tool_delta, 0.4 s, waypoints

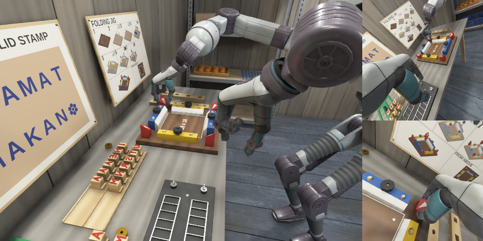R -81 415 913, 1 100 0, -98 1 21, 14, tips 21 33 153, 23 79 154, 9 55 79. L 127 267 379, 0 100 0, 62 0 -78, 26, tips 22 -26 153, 22 -90 155, 9 -54 93. Camera 479, 1 50 87, 100 -1 0

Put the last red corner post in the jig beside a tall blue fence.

R500500507500500500486t502521494i503478493m500499501 L500500500500500500501t500500500i500500500m500500500
